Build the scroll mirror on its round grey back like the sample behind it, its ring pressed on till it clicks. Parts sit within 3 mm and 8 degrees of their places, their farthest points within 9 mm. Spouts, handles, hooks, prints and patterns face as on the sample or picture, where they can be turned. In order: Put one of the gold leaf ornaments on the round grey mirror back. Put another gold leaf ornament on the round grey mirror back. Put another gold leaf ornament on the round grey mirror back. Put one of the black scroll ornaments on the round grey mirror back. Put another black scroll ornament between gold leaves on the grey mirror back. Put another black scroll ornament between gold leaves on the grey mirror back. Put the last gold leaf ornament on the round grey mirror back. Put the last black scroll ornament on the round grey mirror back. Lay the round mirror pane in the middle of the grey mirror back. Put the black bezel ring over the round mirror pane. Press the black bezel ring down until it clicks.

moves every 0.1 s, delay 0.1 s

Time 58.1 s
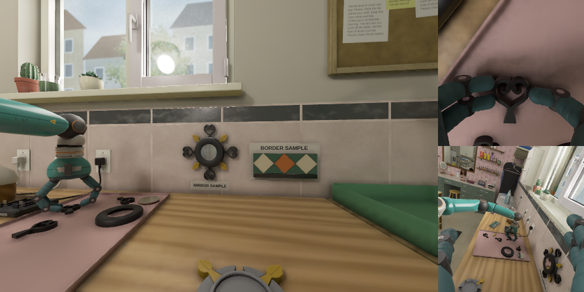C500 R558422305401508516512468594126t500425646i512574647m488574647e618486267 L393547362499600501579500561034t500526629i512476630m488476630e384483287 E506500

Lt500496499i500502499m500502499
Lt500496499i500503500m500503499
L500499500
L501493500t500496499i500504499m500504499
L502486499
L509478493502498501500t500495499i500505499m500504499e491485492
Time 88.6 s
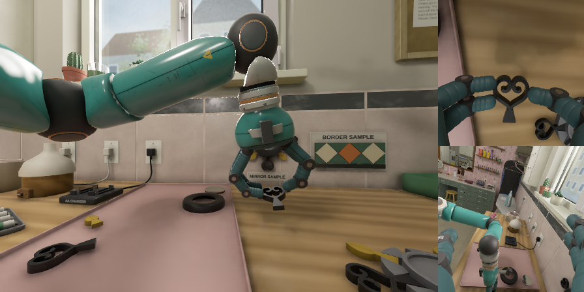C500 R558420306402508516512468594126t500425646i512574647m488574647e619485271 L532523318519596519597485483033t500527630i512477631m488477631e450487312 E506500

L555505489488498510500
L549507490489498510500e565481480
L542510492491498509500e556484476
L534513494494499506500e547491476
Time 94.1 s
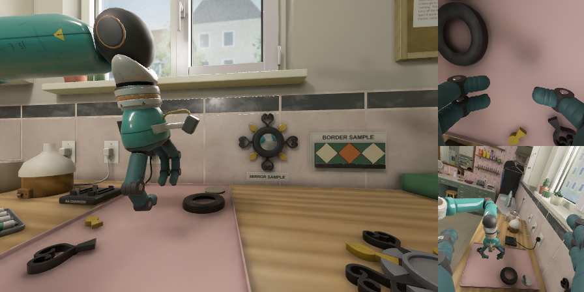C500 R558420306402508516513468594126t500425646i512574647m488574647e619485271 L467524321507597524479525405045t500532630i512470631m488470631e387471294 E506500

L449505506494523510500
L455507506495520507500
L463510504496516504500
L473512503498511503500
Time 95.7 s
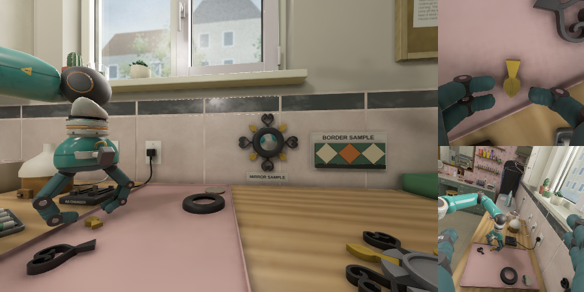C500 R558420306402508516513468594126t500425646i512574647m488574647e619485271 L440536323500600502440501420032t500526630i512477631m488477631e377471283 E506500

L500504500t500497500i500505500m500505500
L500502500t500497500i500505500m500505500
Lt500496500i500505500m500505500
Lt500496500i500505500m500505500
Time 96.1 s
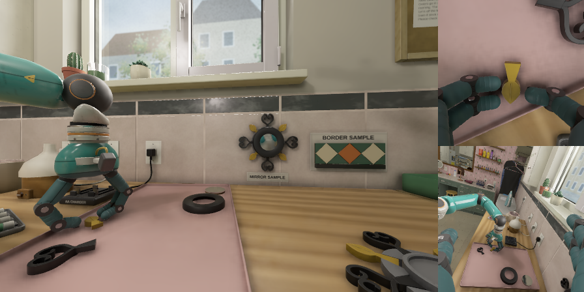C500 R558420306402508516513468594126t500425646i512574647m488574647e619485271 L440538323500600501440501420023t500523630i512483631m488483631e377471283 E506500

Lt500496500i500505500m500505500
Lt500495500i500505500m500505500
Lt500495499i500505500m500505500
Lt500501499i500500499m500503500
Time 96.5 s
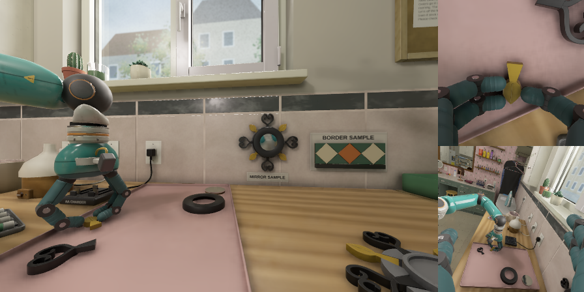C500 R558420306402508516513468594126t500425646i512574647m488574647e619485271 L440538323500600502440501420014t500518631i512487631m488488631e377471283 E506500

Lt500498498i500502498m500502499
Lt500496497i500504497m500503497
Lm500502498
Lt500495498i500504499m500503498
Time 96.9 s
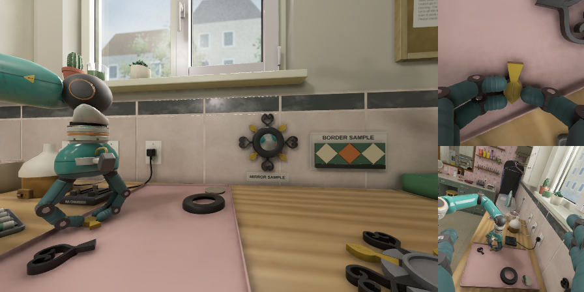C500 R558420306402508516513468594126t500425646i512574647m488574647e619485271 L440538323500600502440501420013t500518629i512488631m488489631e377471283 E506500

hold
hold
L500496500i500504498
L501489500
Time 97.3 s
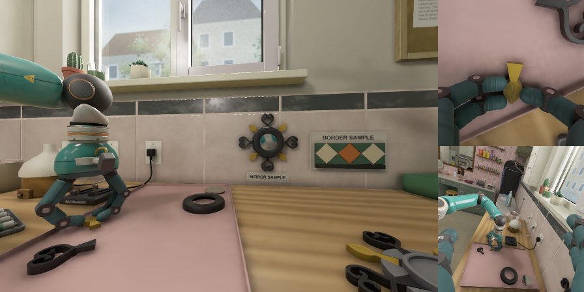C500 R558420306402508516513468594126t500425646i512574647m488574647e619486271 L440538323500600501440501420013t500518629i512488631m488489631e377471283 E506500

L507481497501498500500
L516474493503494500500
L531476491506490499500
L547482490510487497500
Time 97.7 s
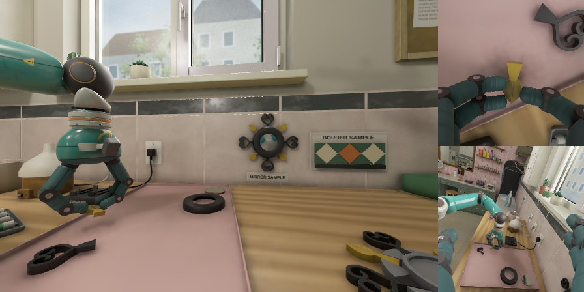C500 R558420306402508516512468594126t500425646i512574647m488574647e619485271 L445529322500600505446504416013t500518630i512488631m488489631e379469285 E506500

L556488490512484493500e525500526
L558492491513482490500e530503528
L558495491510481488500
L558497491505481487500
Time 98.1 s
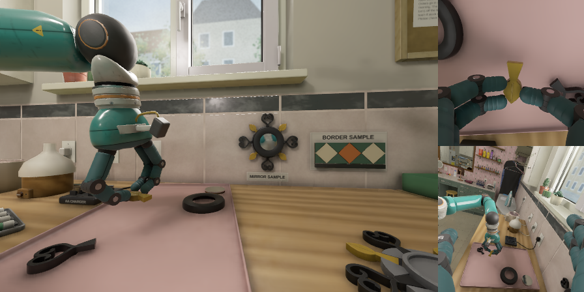C500 R558420306402508516512468594126t500425646i512574647m488574647e619485271 L469523318507597524469525408013t500518630i512488631m488489631e393471298 E506500

L557498490500481488500
L556499486496480488500i500505497m500504497
L555499481494480489500t500495498i500506497m500505497
L553500477493480490500
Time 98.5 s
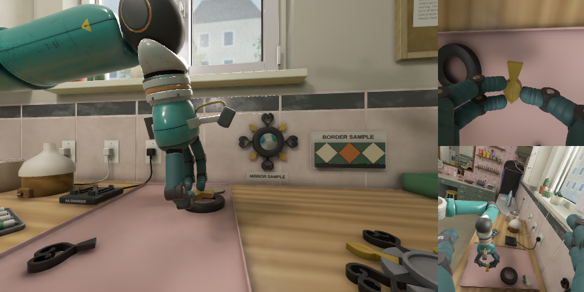C500 R558420306402508516512468594126t500425646i512574647m488574647e619485271 L495522312517595527502527404013t500518630i512488631m488489631e414475309 E506500

L552501472492480491500
L550501469490480493500t500494498
L549502467488481498500
L547503465485481504500
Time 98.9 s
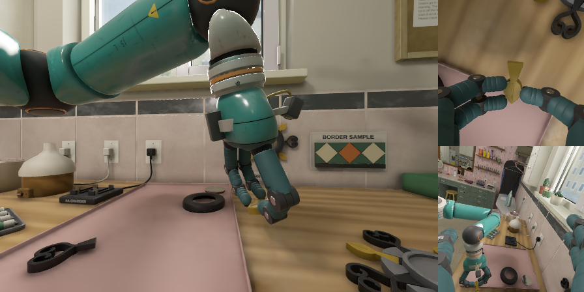C500 R558420306402508516512468594126t500425646i512574647m488574647e619485271 L517523299520596520533513406013t500518630i512488631m488489631e440479314 E506500

L545504466486483507500
L543506468488485509500
L538508473492488508500
L531511480495490506500t500495498m500504498
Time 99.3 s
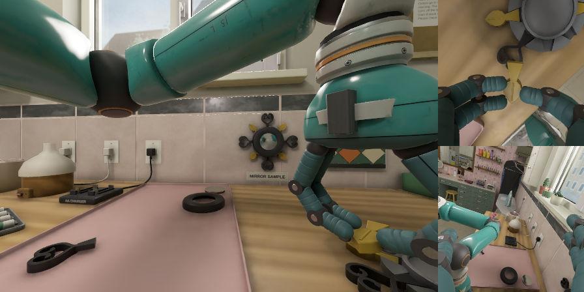C500 R558420306402508516512468594126t500425646i512574647m488574647e619485271 L536525285505600505555501416013t500518630i512488631m488489631e467479309 E506500

L522514487497493503500t500496498i500505497
L512516493499495501500
L505512498
hold
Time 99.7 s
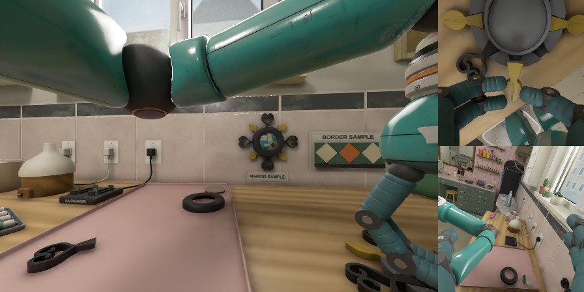C500 R558420306402508516512468594126t500425646i512574647m488574647e619485271 L544532280499600502563502422013t500518630i512488631m488489631e475481305 E506500

L500501500
hold
hold
L500501500500499501500
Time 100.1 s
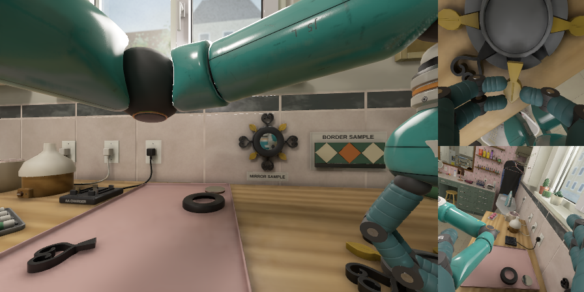C500 R558420306402508516513468594126t500425646i512574647m488574647e619485271 L545532280500600502563502422013t500518630i512488631m488489631e475482306 E506500

L500503500500498502500
L500505499501498503500
L500506499
L500505500500500501500
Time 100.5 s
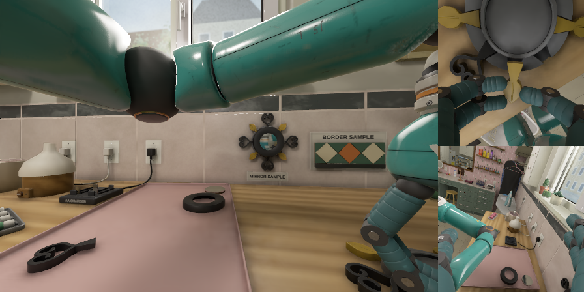C500 R558420306402508516513468594126t500425646i512574647m488574647e619485271 L545534279497600503565504424013t500518630i512488631m488489631e477482305 E506500

L499505500
L500506500
L500506500
L500505500
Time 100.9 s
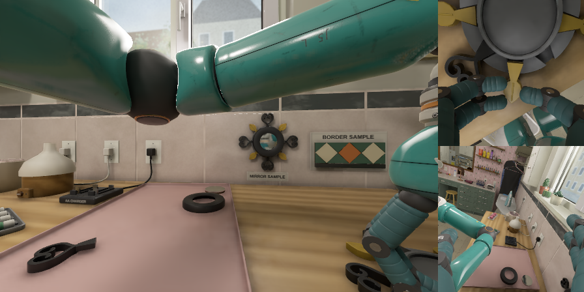C500 R558420306402508516513468594126t500425646i512574647m488574647e619485271 L545536280496600502565504424013t500518630i512488631m488489631e477483305 E506500

L500505500
L500504500
L500502500
hold
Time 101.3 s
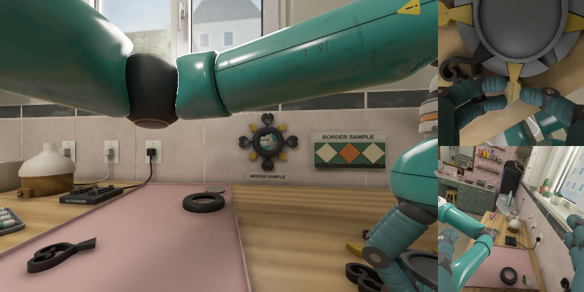C500 R558420306402508516513468594126t500425646i512574647m488574647e619485271 L544538280496600502564504424013t500518630i512488631m488489631e477484305 E506500

hold
Lt500497499i500503498m500502499
L500499500t500499500i500501500m500501500
Lt500501500i500499500m500499500
Lt500503500i500498500m500498500
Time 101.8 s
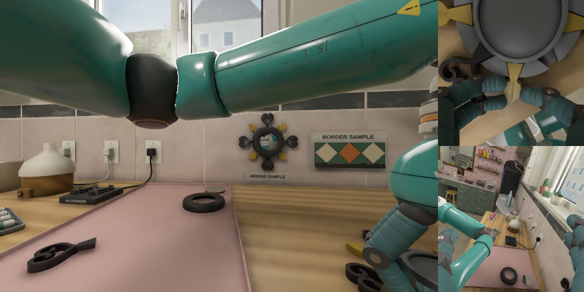C500 R558420306402508516513468594126t500425646i512574647m488574647e619485271 L544538280496600502564504424014t500519630i512487631m488488631e477484305 E506500

Lt500504500i500496500m500496500
L500499500t500507500i500491500m500490500
L500493500t500513500i500484500m500483500
L498485500t500515505i500478508m500477508
